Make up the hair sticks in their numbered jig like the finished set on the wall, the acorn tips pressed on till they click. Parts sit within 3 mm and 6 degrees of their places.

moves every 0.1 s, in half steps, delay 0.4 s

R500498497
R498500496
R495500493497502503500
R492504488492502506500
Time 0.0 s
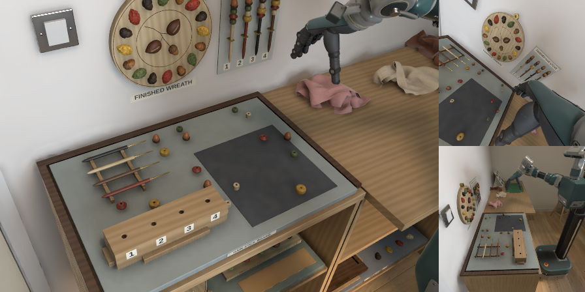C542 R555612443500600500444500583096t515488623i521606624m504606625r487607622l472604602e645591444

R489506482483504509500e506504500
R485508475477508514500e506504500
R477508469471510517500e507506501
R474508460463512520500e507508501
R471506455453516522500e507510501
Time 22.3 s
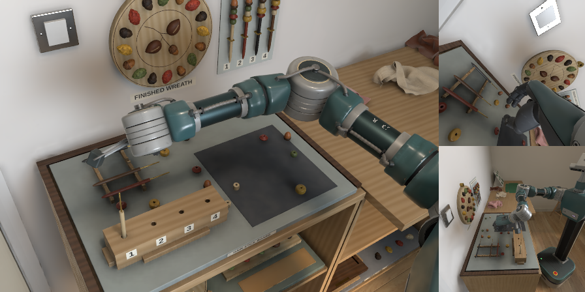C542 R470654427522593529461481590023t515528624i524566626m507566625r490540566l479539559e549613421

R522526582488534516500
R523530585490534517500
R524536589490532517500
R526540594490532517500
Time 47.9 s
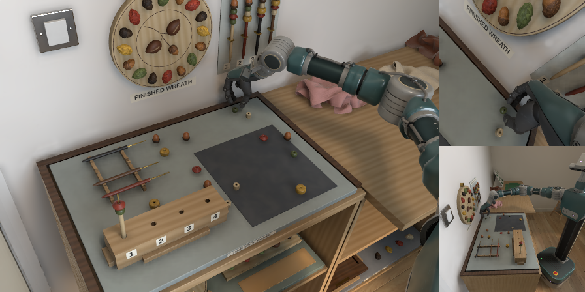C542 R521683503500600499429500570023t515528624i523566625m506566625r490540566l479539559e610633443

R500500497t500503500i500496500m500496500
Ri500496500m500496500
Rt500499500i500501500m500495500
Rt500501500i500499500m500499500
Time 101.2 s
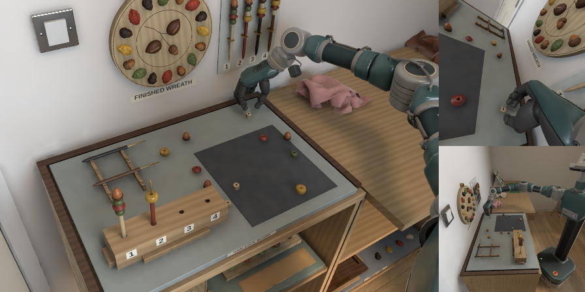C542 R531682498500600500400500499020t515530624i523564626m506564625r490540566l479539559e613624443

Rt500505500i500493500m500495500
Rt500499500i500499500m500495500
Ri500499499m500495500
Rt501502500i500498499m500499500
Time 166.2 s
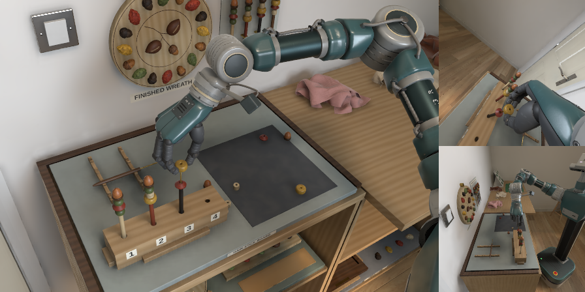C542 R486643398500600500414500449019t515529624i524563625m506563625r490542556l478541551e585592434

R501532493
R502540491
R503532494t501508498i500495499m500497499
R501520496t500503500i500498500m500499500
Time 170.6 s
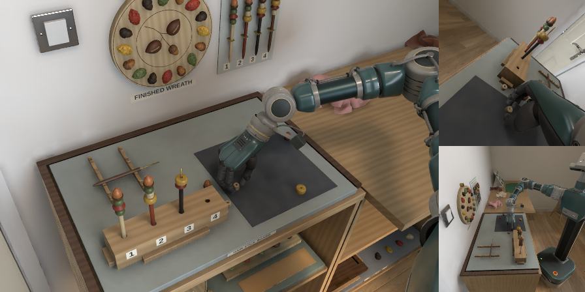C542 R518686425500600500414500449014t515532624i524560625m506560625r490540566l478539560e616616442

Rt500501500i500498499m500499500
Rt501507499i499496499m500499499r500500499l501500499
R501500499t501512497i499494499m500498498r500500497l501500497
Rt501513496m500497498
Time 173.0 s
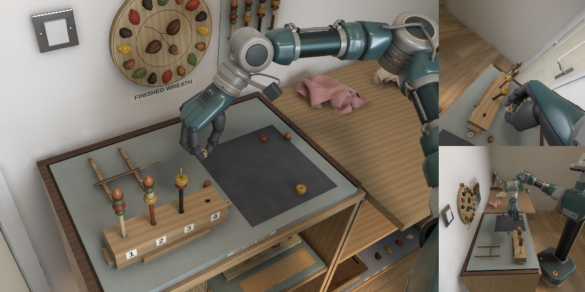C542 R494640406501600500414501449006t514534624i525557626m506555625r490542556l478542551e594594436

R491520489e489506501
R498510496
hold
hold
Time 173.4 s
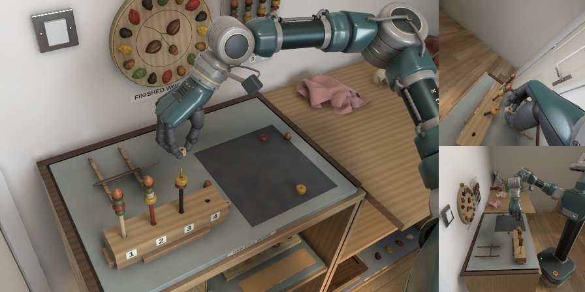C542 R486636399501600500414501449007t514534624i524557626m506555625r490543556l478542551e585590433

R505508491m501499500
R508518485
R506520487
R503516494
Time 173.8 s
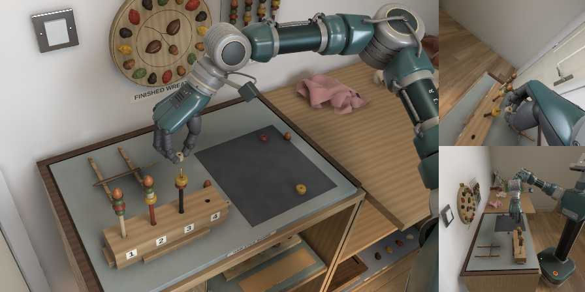C542 R486637399500600500414501449007t515534624i523557625m506554624r490543556l478542551e585590433

R500514497
R500516497
hold
R503504497
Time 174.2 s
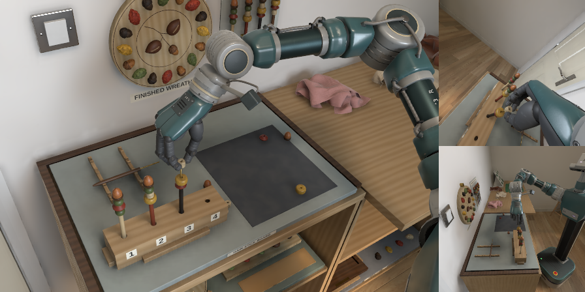C542 R487641398500600500414500449007t515534624i523557625m506555625r490543556l478542551e585591434

hold
hold
hold
R500508494
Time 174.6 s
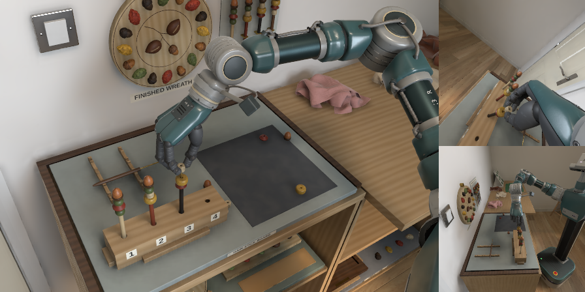C542 R487643398500600500414500449007t515534624i523557625m506555625r490543556l478542551e585592434

R501518493
R501522493
R500518494t501508498i499492498
R500510494t500503499i500497499m500499500
R501506496t500499500i500501500m500501500
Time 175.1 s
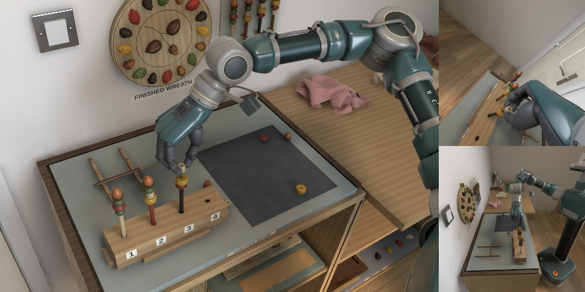C542 R487644397500600500414500449007t515534624i523557625m506555625r490543556l478542551e585593434

Rt500499500i499502500m500502500
Rt500498500i499502500m500502500
Rt500498500i499502500m500503500
Rt500496500i500504500m500505500
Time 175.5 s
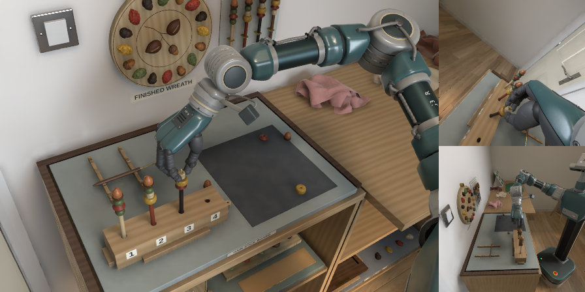C542 R487648397500600500414500449008t515533624i524557626m506555625r490543556l478542551e584594434

hold
Rt500499500m500505500r500500503l500499501
Rr500498506l501498505
Rr500496506l500498504
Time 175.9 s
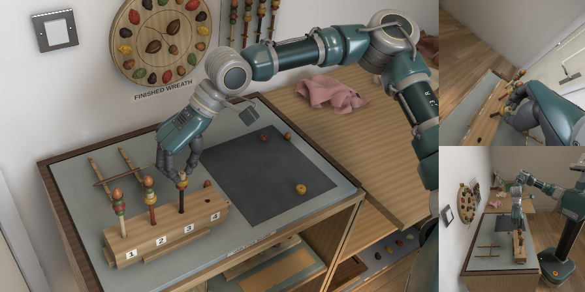C542 R487648397500600500414500449013t515531624i523560626m506558625r490543556l478542551e584594434

Rr500498505l501498504
R500484497r500501503l501499505e503492497
R500460497r500501503l501500504e505484494
R506440505t500498500i500503499m500503500r500500502e510482495
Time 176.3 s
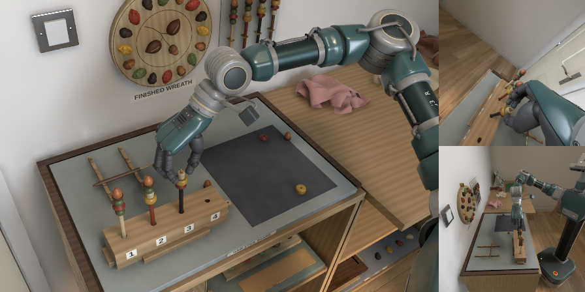C542 R487648397500600500414500449019t515529624i523563626m506563625r490542560l478540554e584594434

R514434521e518488501
R525460544i500503500r500499501l500500501e532504510
R534500566e542524519
R539540576e546538523
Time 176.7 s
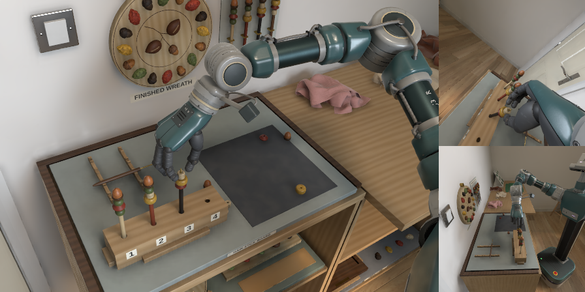C542 R487643397500600500414500449019t515529624i524564626m506564625r490541565l479539559e585591433

R538560575500500500500e544546523
R533570562e538546521
R530580554e532546518
R526586545e525542514
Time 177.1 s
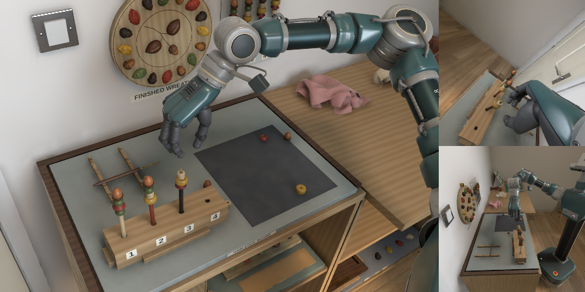C542 R492638408500600500414500449024t514527624i524567626m507567625r490540566l479539560e593594437

R522590539e519542512
R515588528e510538509
R511582518
R506568508
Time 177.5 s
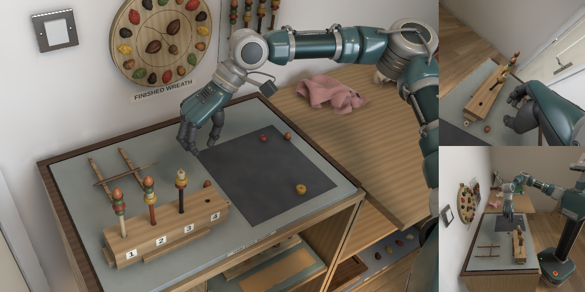C542 R498653421500600500414500449024t514527624i524567626m507567625r490540566l479539560e600603440

R503554503
R503534500
R503516497
hold
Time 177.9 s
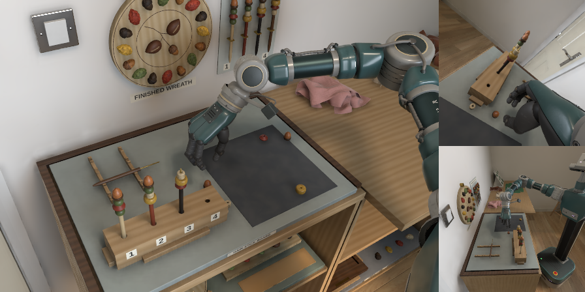C542 R501671427500600500414500449025t514527624i524567626m507567625r490540566l479539560e601610442

hold
R500500497
R500514492
R496530486
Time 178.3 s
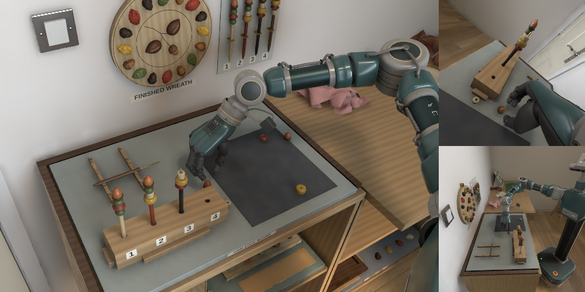C542 R501677427500600500414500449025t514527624i524567626m507567625r490540566l479539560e601612442

R498536487
R498532493t501503500i500496500m500498500e492508500
R501522496t501506500i500494500m500495500e494504500
R500512497i500494500
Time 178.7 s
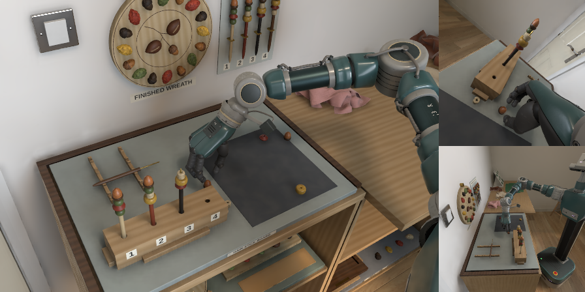C542 R501680426500600500414500449025t514527624i524567626m507567625r490540566l479539560e600613442

Rt500505500i500494500m500495500
Rt500504500i500494500m500495500
Rt500499500i500499500m500495500
Rt500504499i500498499m500499499
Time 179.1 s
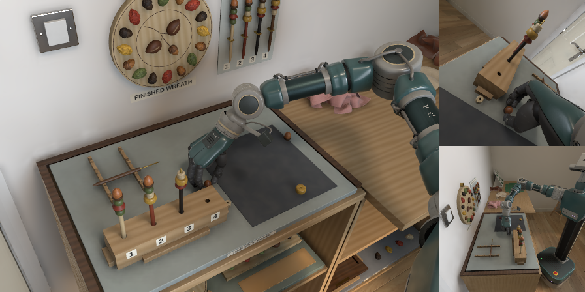C542 R501685425500600500414500449015t515532624i524562626m507563625r490540566l479539560e599614442

Rt501509497i499496498m500498498r500500498l500500498
Rt501510497r500500497l501500497
Rm499497499
Ri499495499r500500497l501501497
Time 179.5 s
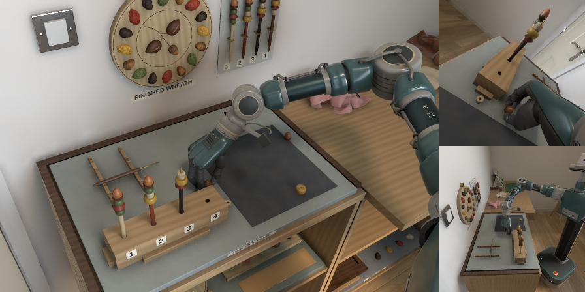C542 R501685425500600500414500449013t515531625i524559626m507559626r490540566l479539560e599614442

Rm500496499r500500497
Rt501508498l500500498
Rr500500497l500500498
Rt501509498l500500498
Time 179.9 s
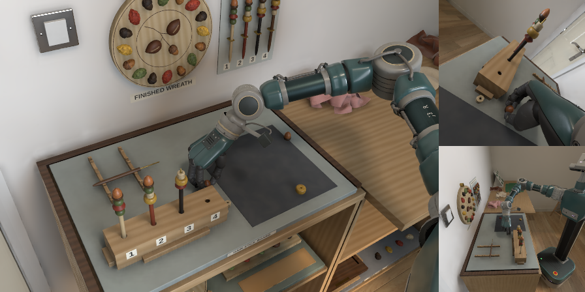C542 R501685425500600500414500449011t515534624i524559626m506560625r490540563l479539557e599614442

Ri499495498r500501497l500501498
R503494497l500501498
R503488497r500501498l500501498
R500470497
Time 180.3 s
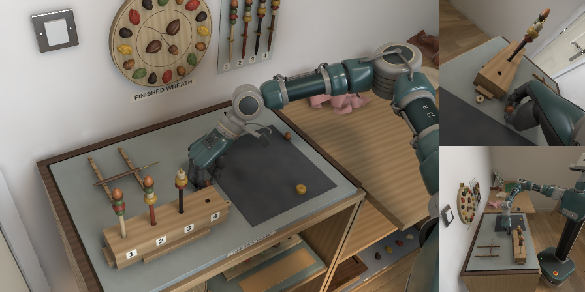C542 R501685425500600500414500449011t515534624i524559626m507560625r490540559l479540554e599614442

R498450496
R497424492m499496498r500501499l500501499
R495406487e505466494
R492396479e500458492
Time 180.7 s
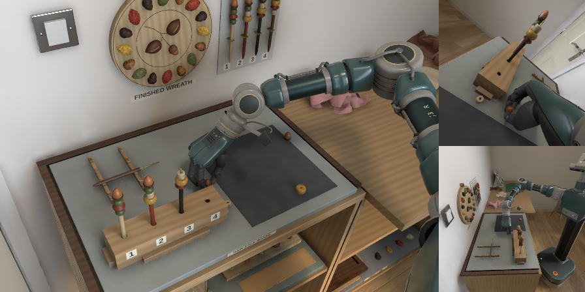C542 R501683425500600500414500449011t515534624i524559626m507560625r490541557l478541552e599614442

R486392471r499502499e491454489
R480394463e484458488
R477398457e477458487
R473406446e469456483
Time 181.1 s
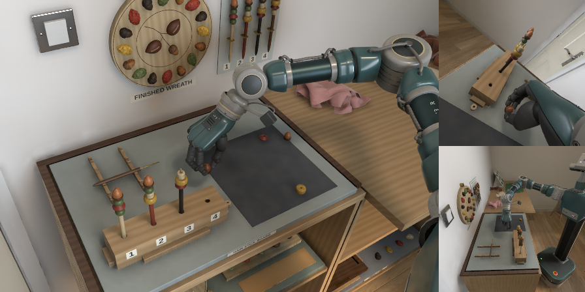C542 R500665424500600500414500449011t515534624i524559626m506560625r490542556l478542551e600607441

R467414438t501510497i499494498e462454479
R463434431m500496498e458462478
R463456431e457468479
R470484441e464480483
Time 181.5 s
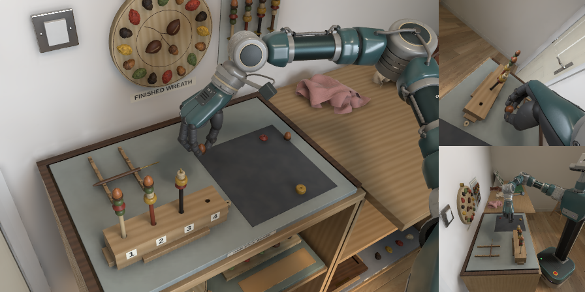C542 R495645415500600500414500449011t515534624i524559626m506560625r490543555l478542551e596598438

R477502454e473490489
R487508472t501511497m500495498e483500495
Re493502499
R501500496499500501500
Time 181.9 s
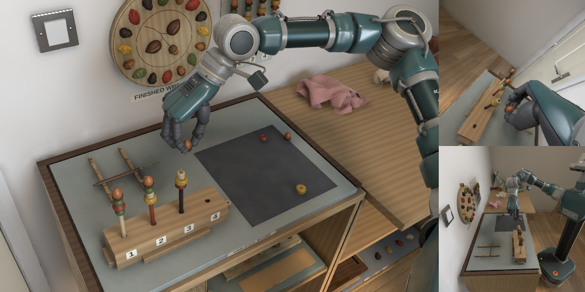C542 R488635402500600500414500449010t515534624i524559626m506560625r490543555l478542551e587590434

Ri499493498
R501502496
R504510490
R506518484
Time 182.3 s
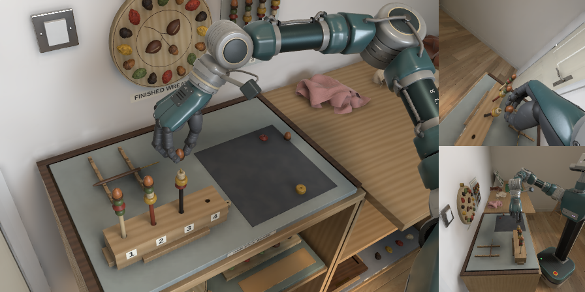C542 R486636399500600500414500449010t515534624i524559626m506560625r490543555l478542551e585590433

R505518488
R504514493
R501512499
R500512497
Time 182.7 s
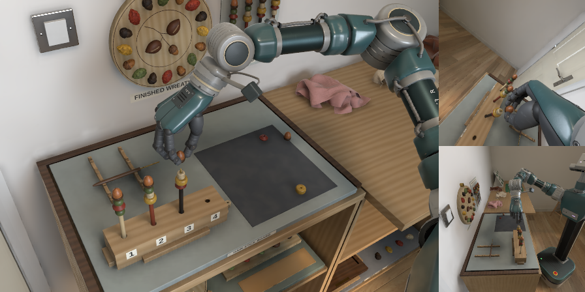C542 R487638398500600500414500449010t515534624i525558626m506560625r490543555l478542551e586591433

hold
R501502496
hold
hold
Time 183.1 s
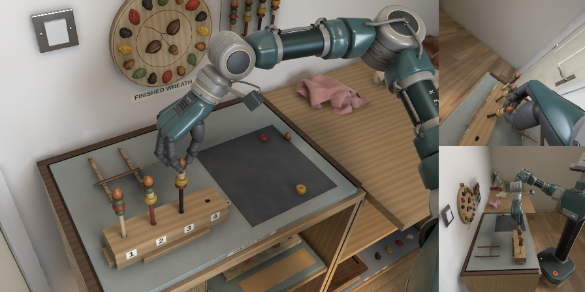C542 R487641398500600500414500449010t515534624i525558626m506560625r490543555l478542551e586592434

R503502494t501513495i498493497m500494497
R502506491t502518493i497491496m500492496
R501510493m500491496
R500510494
R500510497i498490497
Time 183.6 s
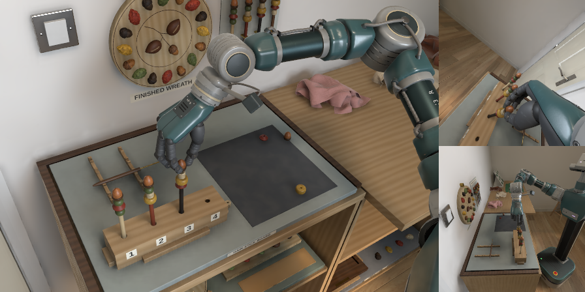C542 R487642397500600500414500449010t515534624i524558626m506560625r490543555l478542551e586592434

R501512499e497500500
R501514499
R501516499
hold
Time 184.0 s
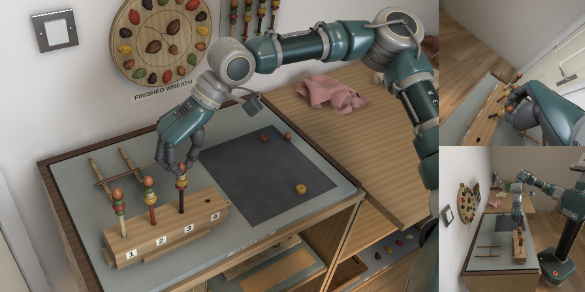C542 R487643396499600500414499449009t515535624i523558625m506560625r490543555l478542551e586592434

hold
R501504499
R501496499t502515495i498492497m500493497
R501490499t502514495
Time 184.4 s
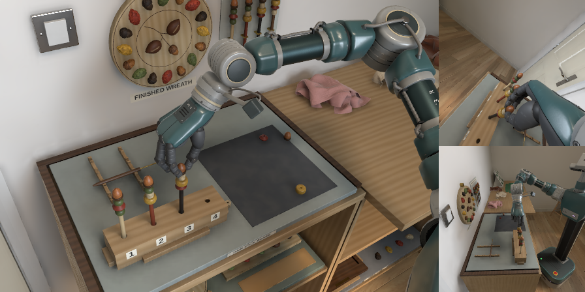C542 R487643396499600499414499449009t515535624i524558625m506560625r490543555l478542551e586592434

R503486497t502513496i499493497
R503484497t502512496m500493497
R501488496i499493498
Ri498494498m500494497
hold
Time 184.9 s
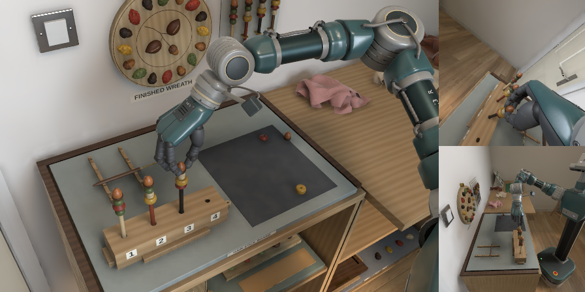C542 R487642397500600500414500449010t515534624i523558625m506560625r490543555l478542551e586592434

Rt502511497
Ri499494498
R503500497501500499500t502510497m500495498
R501504496504500493500t502510497i499495498
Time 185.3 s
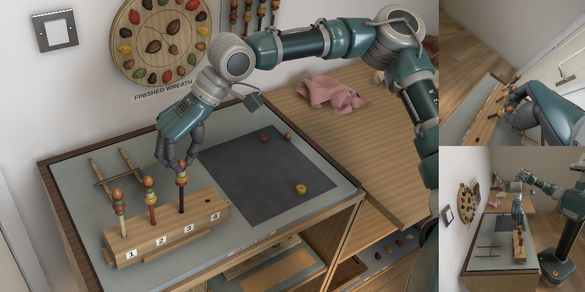C542 R487641397500600500414499449010t515534624i524558625m507560625r490543555l478542551e586591434

R500510494508500488500t501509498i499496499m500496499
R500510494507500490500t501508498
R500508497r500500501
R501504499t501508498l501500501
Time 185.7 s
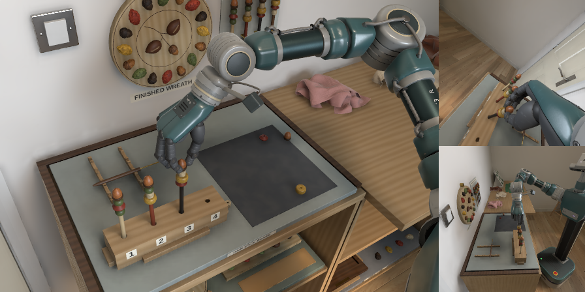C542 R487641397501600500414501449011t516534624i524558625m507560625r490543555l478542551e585591433

R501504499i499497499
Rt501507498m499496498r500499501l501499501
hold
hold
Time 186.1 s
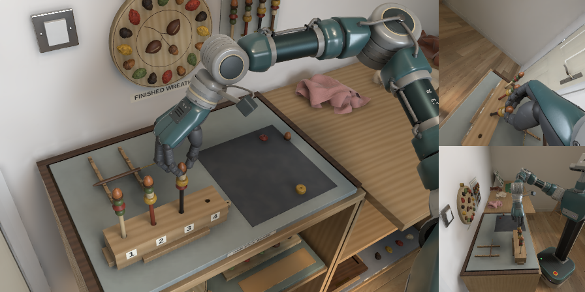C542 R487643396506600503414507449011t516533625i524558625m507561625r490543556l478542551e583590432

hold
R501498496
R501496496
hold
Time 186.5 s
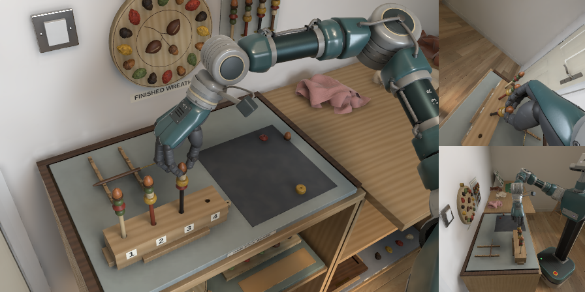C542 R487643396506600503414506449011t516533625i523558625m506560625r490542557l479541552e583590432

R500498497
R500502497t500507498r500500501l500500501
hold
Rm501497499
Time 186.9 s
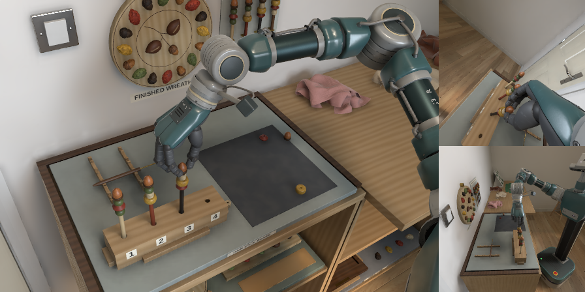C542 R487643396506600503414507449011t516533625i523558625m506560625r490542557l479541552e583590432

hold
hold
hold
Rt500506498i500498499m500498499
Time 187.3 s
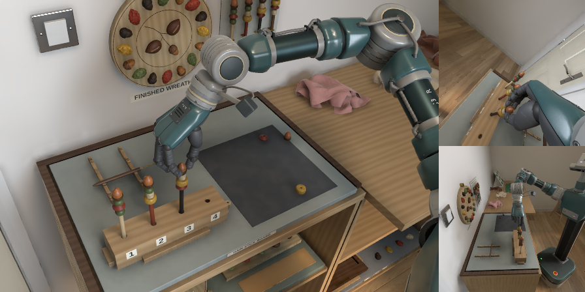C542 R487643396506600503414507449011t515533625i523558625m506560625r490542558l478541553e583590432

Rt500502500i500499500m500499500
Rt500499500i500501500m500501500
Rt500499500i500502500
Rt500498500i500502500m500503500
Rt500498500i500503500m500503500
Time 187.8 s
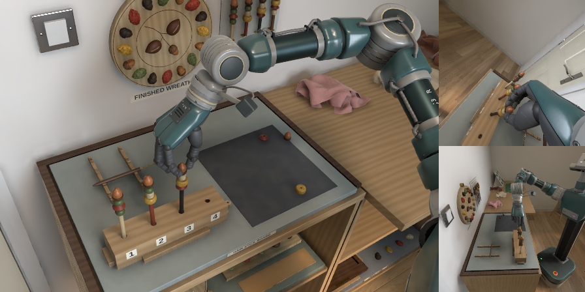C542 R487643396506600503414507449013t515532625i524558625m507561625r490542558l478541553e583590432

Rt500495500i500507500m500506500r500500501l500500501
Rt500496500i500506500m500504500r500499504
Rt500498500m500502500r500499505l500500502
Rr500500504l501498503
Rr500500502l501498504
Rr500500502
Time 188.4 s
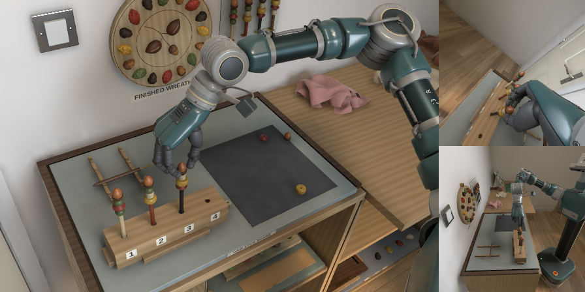C542 R487643396506600503414507449022t515528625i524564625m507566625r490542559l478541553e583590432

Rl500499502
Rr500500502l500500502
Rr500499501
Rr500499501
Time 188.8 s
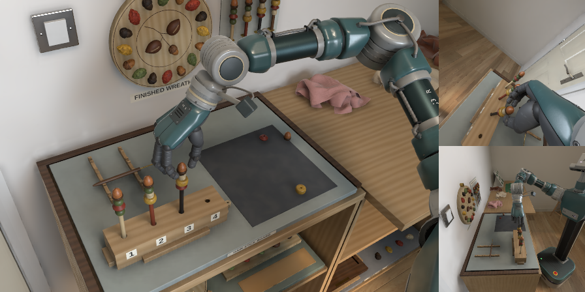C542 R487643396506600503414507449024t515527625i524566625m507566625r490541563l479539557e583590432

R501500496e497516506
Re495536514
Re494550519
Re492552517
Re489552515
Re491552513
